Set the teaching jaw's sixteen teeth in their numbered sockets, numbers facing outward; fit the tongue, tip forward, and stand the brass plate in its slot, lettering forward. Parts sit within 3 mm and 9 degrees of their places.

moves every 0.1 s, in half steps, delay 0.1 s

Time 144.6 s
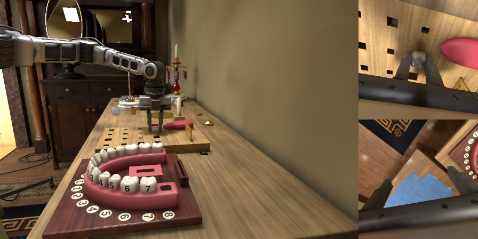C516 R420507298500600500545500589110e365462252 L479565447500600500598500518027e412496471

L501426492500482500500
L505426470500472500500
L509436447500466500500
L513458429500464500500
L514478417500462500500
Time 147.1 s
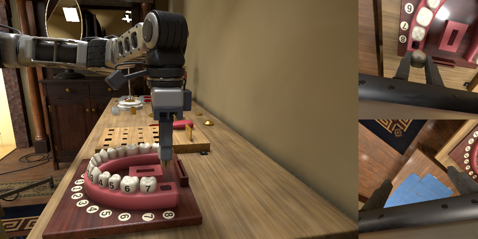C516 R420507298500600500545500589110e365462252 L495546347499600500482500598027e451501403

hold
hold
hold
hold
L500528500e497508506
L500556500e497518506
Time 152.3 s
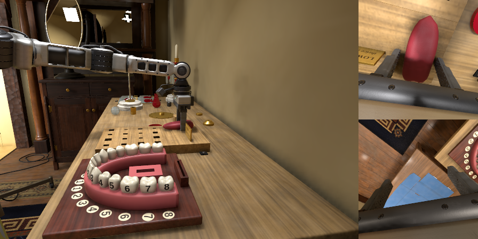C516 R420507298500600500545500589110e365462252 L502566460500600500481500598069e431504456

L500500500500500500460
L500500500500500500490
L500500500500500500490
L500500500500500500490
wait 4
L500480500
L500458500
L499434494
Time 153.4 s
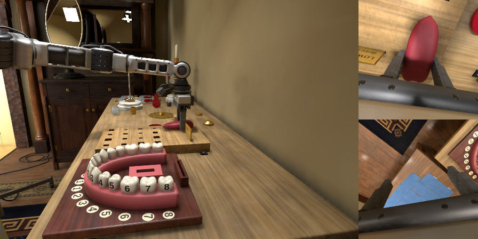C516 R420507298500600500545500589110e365462252 L503565460500600500481500598051e431503456

L498422484
L492428457e493476509
L485444430
L479468411
L478488403
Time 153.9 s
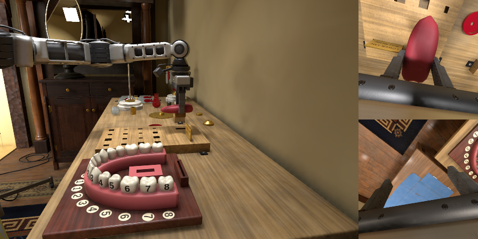C516 R420506298500600500545500589110e365462252 L501547451500600500481500598051e429498458

L478498399
L478502397
L480504397
L480502399
L478502399e523498476
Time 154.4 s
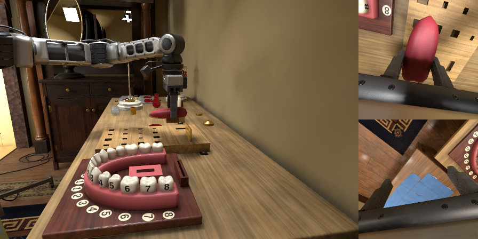C516 R420507298500600500545500589110e365462252 L494546424500600501481499598051e431499456

L478502399e525500470
L480500399
L480502399
L478502399
L478502399
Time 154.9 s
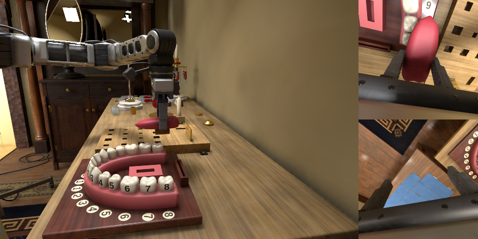C516 R420507298500600500545500589110e365462252 L488546396500600500481500598051e438501447

L478502399
L479502405e528504443
L484502424e521496454
L489500447e513496467
L495500473e506500484
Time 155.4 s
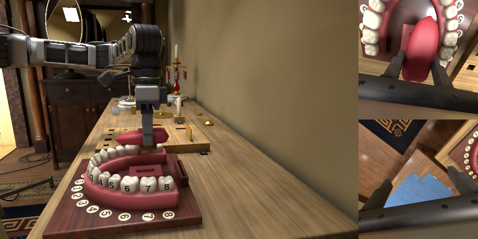C516 R420507298500600500545500589110e365462252 L482547371500600501481499598051e446502432

Le500506496
hold
hold
hold
hold
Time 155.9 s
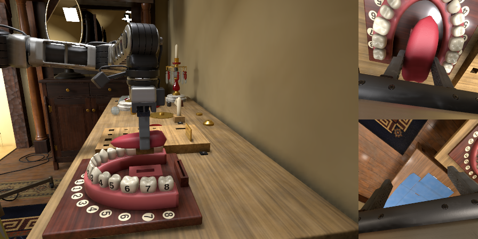C516 R420507298500600500545500589110e365462252 L482547367500600500481500598051e447503429

L500520500
L500542500
L500548500
L500542500
L500530500
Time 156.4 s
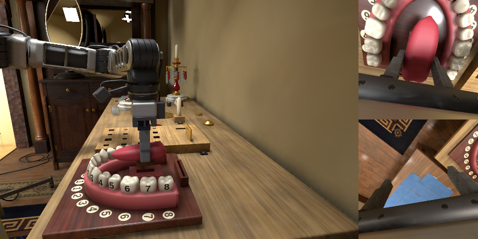C516 R420507298500600500545500589110e365462252 L482556367500600500481500598051e447505430

L500520500
hold
L500502500
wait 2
L500508500
L500516500
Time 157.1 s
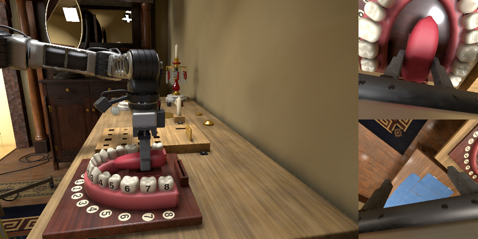C516 R420507298500600500545500589110e365462252 L482559367500600500481500598051e446507430

L500516500
L500512500500500500519
hold
hold
hold
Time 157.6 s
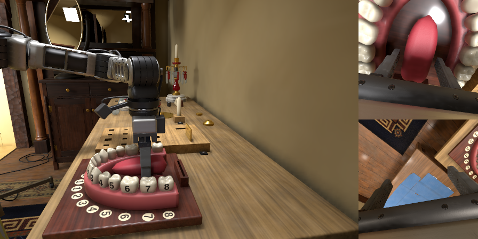C516 R419507298500600500545500589110e365462252 L482563367500600500481500598070e446509430

hold
hold
L500478500
L500454502500502500500
L503444508500512500500e501472508
L506448517500522500500
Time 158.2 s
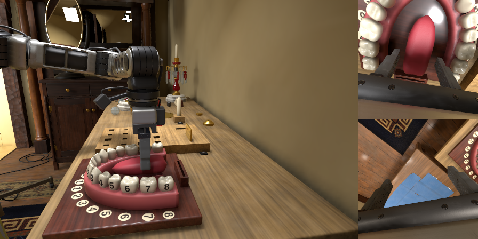C516 R420507298500600500545500589110e365462252 L482556367500600500483500598070e446507430

L513460533500528500500
L519476546500534500500
L522488557500536500500
L522494559500538500460
L522500559500538500460
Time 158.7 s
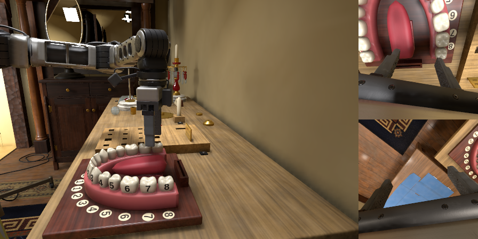C516 R420507298500600500545500589110e365462252 L486549379500600500513500599070e444502436

L522504557500536500460
L522504557500536500483
L522504559500536500500
L522504559500538500500
L524502559502538500500
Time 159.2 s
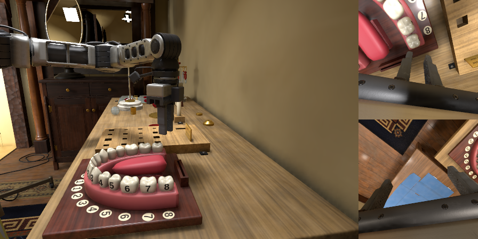C516 R419507298500600500545500589110e365462252 L493549395500600499546501589023e441502443

L524502559502536500500
L522502557500536500500
L522504557500538500500
L522502559500538498500e493488513
L522502559500538498500e493492511
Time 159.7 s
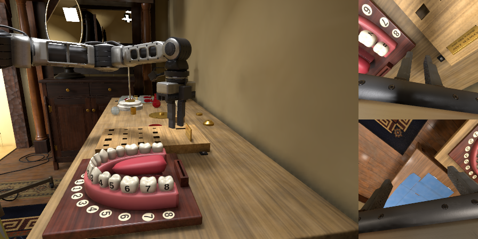C516 R419507298500600500545500589110e365462252 L499550411499600500574501567023e438501447

L522504559500536500500e493498507
L522508557500536500500
L522508557500538500500
L521512554500538500500
L521514552500536498500
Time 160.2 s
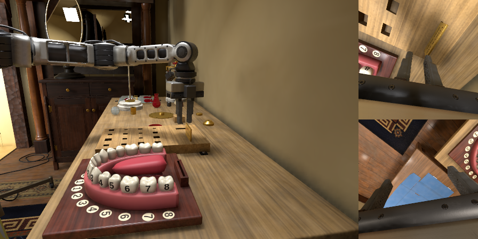C516 R419507298500600500545500589110e365462252 L505552427499600499593501538023e437500449

L516516542502528498500
L511514527502520500500
L505508513
L502502504500504500500
hold
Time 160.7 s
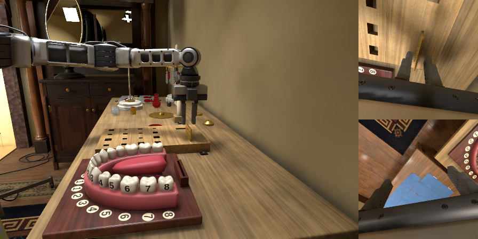C516 R420507298500600500545500589110e365462252 L509555435500600500598500519023e438501448

hold
L500518498
L500536498
L500538500
L502526500
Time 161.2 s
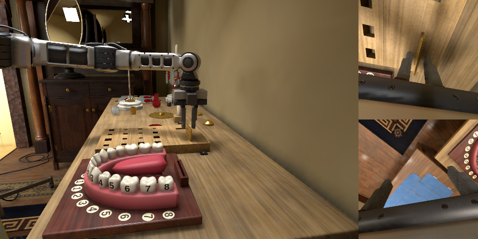C516 R420507298500600500545500589110e365462252 L509560435500600500598500519023e438502447

L500512500
hold
hold
L500500500500498500476
hold
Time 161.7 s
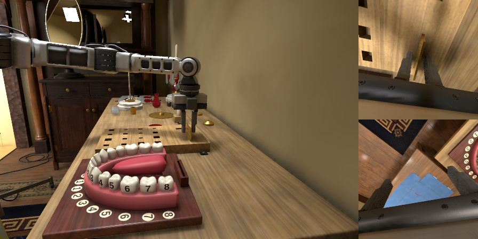C516 R419507298500600500545500589110e365462252 L509562435500600500598500519023e438504447

hold
hold
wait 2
L500480500
L500460498
L500444482
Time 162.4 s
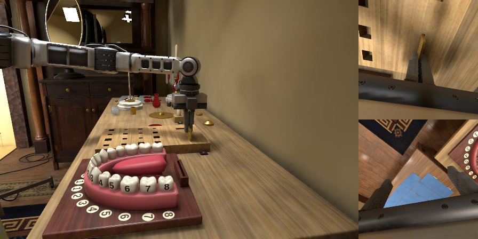C516 R420507298500600500545500589110e365462252 L509561435499600500598501519003e438503447

L496440461
L495454435
L493476413e510490483
L492492403
L490500400
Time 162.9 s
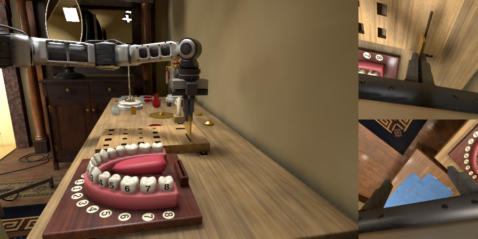C516 R420507298500600500545500589110e365462252 L508549421500600500598500519003e440500445

L490502400
L490502400
L492502401
L492504401
L490504402e519496448
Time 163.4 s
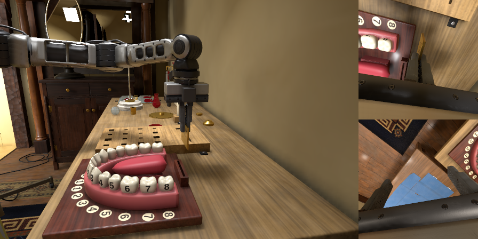C516 R420507298500600500545500589110e365462252 L505549394500600500598500519003e445501434

L489502406e518498446
L494500425e513498453
L495502449e507502467
L498498476
L499498492
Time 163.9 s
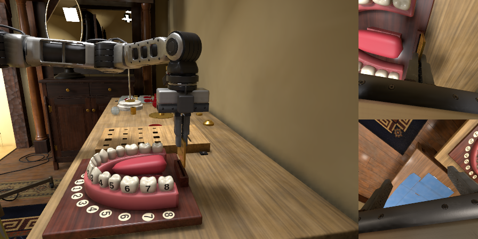C516 R420507298500600500545500589110e365462252 L502550372500600500598500520003e450501421

hold
hold
L500512500
L502524500
L502526502500502500500
L500518500
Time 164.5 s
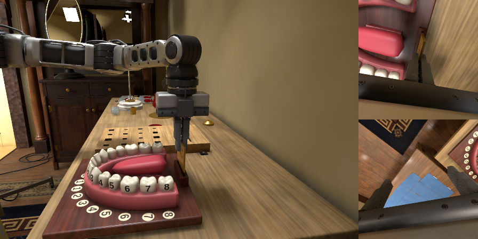C516 R420507298500600500545500589110e365462252 L502553371500600500598500519003e450502420

L498508500
hold
hold
L500508500
L500516500
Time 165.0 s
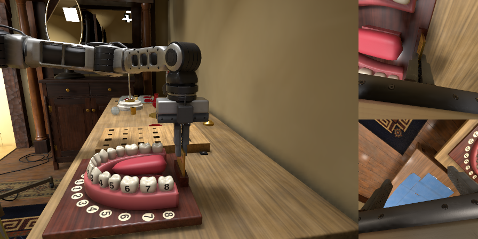C516 R420507298500600500545500589110e365462252 L502555371500600500598500519003e450504420

L500516500
L500510500500500500521
hold
L500502500
hold
